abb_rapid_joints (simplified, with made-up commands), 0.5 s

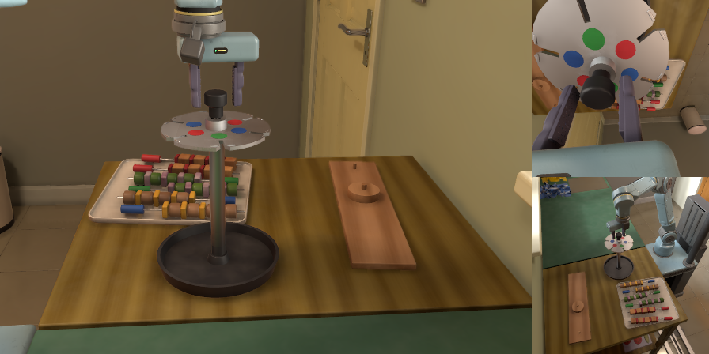R joints 13 16 47 78 -47 111 -101, 472 165 275, -1 0 -100, -99 -13 1, 45. Torso joints 510. Base. Camera 473 -604 510, 11 90 -42, 99 -11 2
MoveAbsJ [13.4,15.6,47.4,78.3,-47.5,111.5,-101.0], v10, fine, tool0;
g_MoveTo 45.5;
Set_torso [510.5];
Set_base [0.0,0.0,0.0];

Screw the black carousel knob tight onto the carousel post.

MoveAbsJ [20.7,18.6,57.0,77.2,-52.7,113.1,-153.5], v80, fine, tool0;
Set_base [0.0,0.2,0.0];
